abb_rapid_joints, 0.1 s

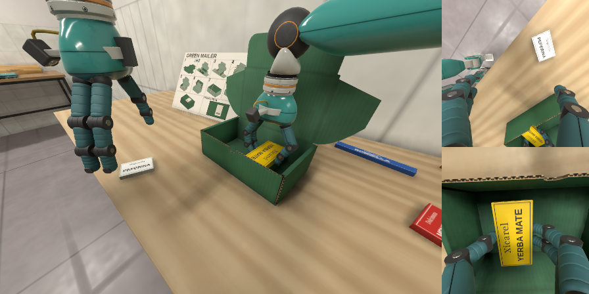R joints 77 41 -70 85 78 -83 17, 501 -112 56, 0 1 -100, 73 68 1, 52, tips 0 -36 145, 12 33 147, -12 33 147. L joints 75 55 -58 112 84 -96 -110, 417 153 152, -1 0 -100, 100 -1 -1, 126, tips 0 75 145, 12 -74 147, -12 -74 147. Torso joints 477. Base. Head 0 33. Camera 197 0 270, 84 0 -55, 0 -100 0
T_ROB_R: MoveAbsJ [77.4,40.7,-70.2,85.1,77.8,-83.2,16.8], vmax, fine, tool0;
T_ROB_R: g_MoveTo 52.0;
T_ROB_R: Set_thumb [0.0,-36.2,145.4];
T_ROB_R: Set_index [11.5,32.7,146.7];
T_ROB_R: Set_middle [-11.5,32.9,146.7];
T_ROB_L: MoveAbsJ [75.2,54.7,-58.0,111.7,84.2,-96.3,-110.0], vmax, fine, tool0;
T_ROB_L: g_MoveTo 126.1;
T_ROB_L: Set_thumb [0.0,75.2,145.2];
T_ROB_L: Set_index [11.5,-73.6,147.0];
T_ROB_L: Set_middle [-11.5,-73.6,147.0];
Set_torso [476.8];
Set_base [0.0,0.0,0.0];
Set_head [0.0,33.0];

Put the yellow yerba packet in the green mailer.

T_ROB_R: MoveAbsJ [75.8,39.7,-70.9,83.8,76.2,-81.5,16.2], vmax, fine, tool0;
T_ROB_R: g_MoveTo 37.0;
T_ROB_R: Set_thumb [0.0,-18.9,141.6];
T_ROB_R: Set_index [11.5,18.4,143.9];
T_ROB_R: Set_middle [-11.5,18.6,143.8];
T_ROB_L: g_MoveTo 126.0;
T_ROB_L: Set_thumb [0.0,75.0,145.2];
T_ROB_L: Set_index [11.5,-74.0,146.9];
T_ROB_L: Set_middle [-11.5,-73.9,146.8];
Set_base [-0.1,-0.1,0.0];
